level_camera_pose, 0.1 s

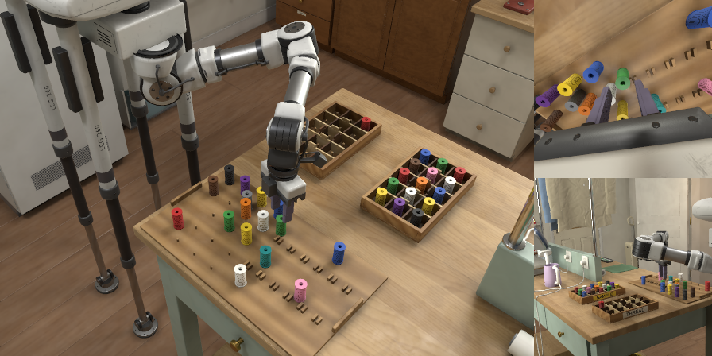R 40 888 835, -1 100 0, 53 0 -85, 38. Base. Camera 1874, 1 69 73, 100 -1 0
R510722459499600500553500415038 B500500500

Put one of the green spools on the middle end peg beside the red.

R510724459
